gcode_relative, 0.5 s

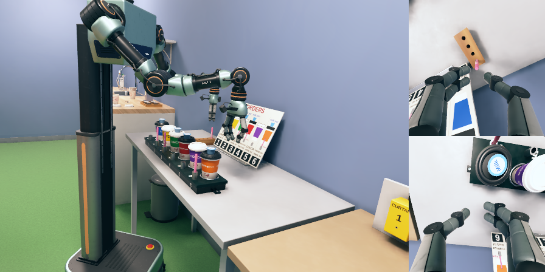R 611 -162 203, 0 0 -100, -78 62 0, 24, tips 0 -21 146, 12 20 146, -12 20 147. L 401 415 165, 0 0 -100, -15 99 0, 23, tips 0 21 146, 12 -20 147, -12 -20 147. Base. Camera 721 -1190 459, -21 95 -24, 97 24 7

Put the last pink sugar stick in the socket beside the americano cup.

T1 G91 G1 X0.0 Y0.0 Z0.0 A0.0 B0.0 C0.0 S23.6
T2 G91 G1 X-0.4 Y0.5 Z-19.6 A0.2 B0.1 C-0.6 S23.3
